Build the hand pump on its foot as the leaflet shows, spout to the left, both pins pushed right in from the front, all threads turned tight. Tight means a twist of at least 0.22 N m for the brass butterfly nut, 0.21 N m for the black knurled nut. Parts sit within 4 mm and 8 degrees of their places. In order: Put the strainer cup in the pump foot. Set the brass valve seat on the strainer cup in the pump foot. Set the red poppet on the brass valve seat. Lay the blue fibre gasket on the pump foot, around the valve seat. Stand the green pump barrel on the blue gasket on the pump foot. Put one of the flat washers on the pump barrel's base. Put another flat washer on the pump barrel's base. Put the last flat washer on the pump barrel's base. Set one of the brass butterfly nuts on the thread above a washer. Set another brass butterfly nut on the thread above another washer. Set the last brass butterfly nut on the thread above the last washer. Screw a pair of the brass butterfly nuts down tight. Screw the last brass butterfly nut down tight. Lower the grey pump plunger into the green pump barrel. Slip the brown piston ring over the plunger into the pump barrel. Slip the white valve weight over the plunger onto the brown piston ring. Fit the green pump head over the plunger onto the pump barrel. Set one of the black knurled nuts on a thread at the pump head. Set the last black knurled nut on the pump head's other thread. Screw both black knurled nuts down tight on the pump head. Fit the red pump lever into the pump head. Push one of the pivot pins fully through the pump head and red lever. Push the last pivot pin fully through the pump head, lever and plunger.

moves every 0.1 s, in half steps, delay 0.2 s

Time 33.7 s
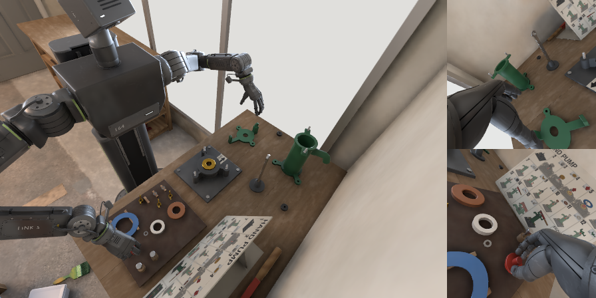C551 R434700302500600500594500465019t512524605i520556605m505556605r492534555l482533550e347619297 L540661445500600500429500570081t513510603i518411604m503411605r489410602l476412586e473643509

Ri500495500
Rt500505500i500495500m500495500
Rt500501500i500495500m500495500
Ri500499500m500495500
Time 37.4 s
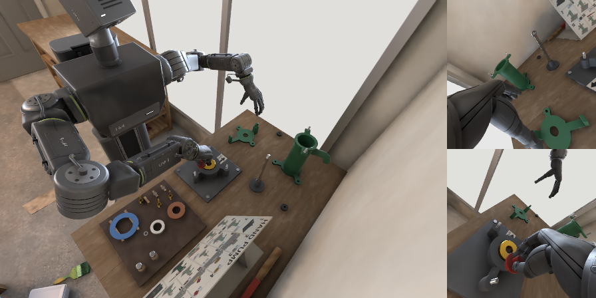C551 R489679381499600499571501570006t512531604i521549606m505549605r491536547l482535543e431606306 L540661445500600500429500570081t513510603i518411604m503411605r489410602l476412586e473643509

R516530521
R504514505i498492497r500501500
hold
hold
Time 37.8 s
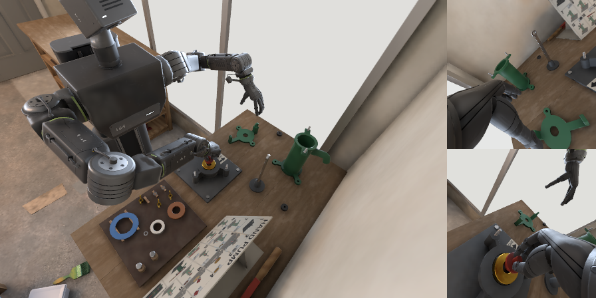C551 R495685389500600500562500578006t512531604i521549606m505549605r491536547l482535543e441611315 L540661445500600500429500570081t513510603i518411604m503411605r489410602l476412586e473643509

hold
R498496496506502497500
R495494493510500494500
hold
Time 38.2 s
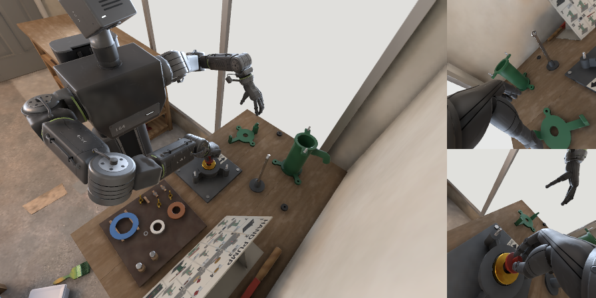C551 R496685389500600500562500578006t512531604i521549605m505549605r491536547l482535543e441611315 L540661445500600500429500570081t513510603i518411604m503411605r489410602l476412586e473644509

R496498495
R497508498
R497520501
R497528501
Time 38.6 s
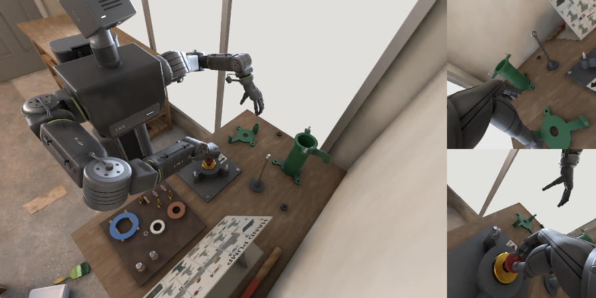C551 R495685388503600505562495578006t512531604i521549605m505549605r491536547l482535543e439612313 L540661445500600500429500570081t513510603i518411604m503411605r489410602l476412586e473644509

R497528501
R496520500
R496510500
hold
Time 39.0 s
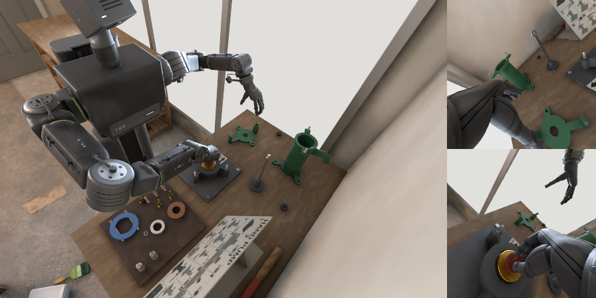C551 R495689388503600505562495578006t512531604i521549605m505549605r491536547l482535543e439615313 L540661445500600500429500570081t513510603i518411604m503411605r489410602l476412586e473644509

hold
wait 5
Rt501506498i499496498m500498499
Rt501500500i500499500m500499500
Rt500499500i500501500m500501500
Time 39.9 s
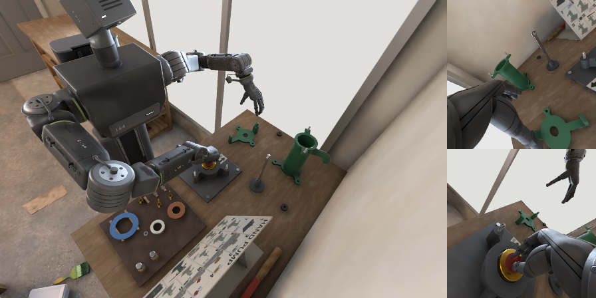C551 R495690388503600505562495578006t512531604i521549605m505549605r491536547l482535543e439617313 L540661445500600500429500570081t513510603i518411604m503411605r489410602l476412586e473644509

Rt500499500i500502500m500502500
Rt500498500i500502500m500503500
Rt500498500i500503500m500503500
Rt500494500i500506500m500506500r500498502l500500501
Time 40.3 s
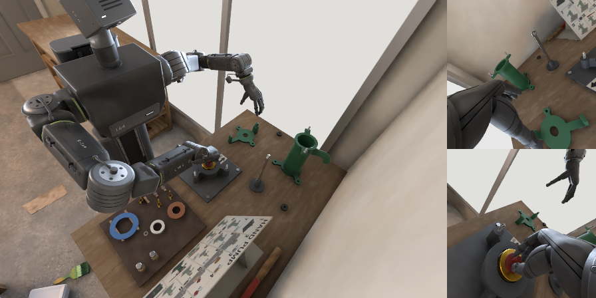C551 R495690388503600505562495578010t512528605i521551605m505550605r491536547l482535543e439617313 L540661445500600500429500570081t513510603i518411604m503411605r489410602l476412586e473643509

Ri499505500r500499502l500498504
Rr500498506l500499503
Rr500500504
Rr500500502l501499503
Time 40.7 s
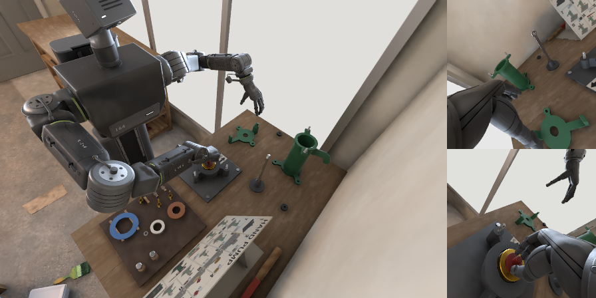C551 R495690388503600505562495578019t512524605i521556605m505555605r491535548l482534544e439616313 L540661445500600500429500570081t513510603i518411604m503411605r489410602l476412586e473643509

Rr500500502
hold
Rl500500502
Rr500500502
hold
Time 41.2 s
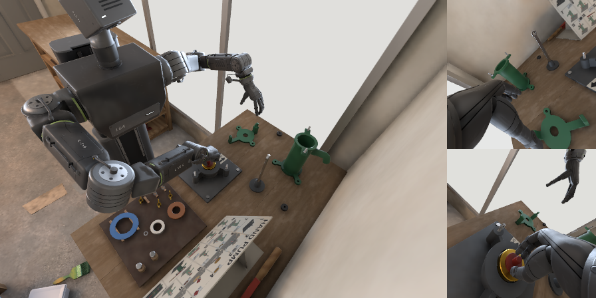C551 R495690388503600505562495578022t512522605i520557605m505557605r492534553l482533548e439616313 L540661445500600500429500570081t513510603i518411604m503411605r489410602l476412586e473643509

hold
R496482500
R496470500
R497470501
R497482501
hold
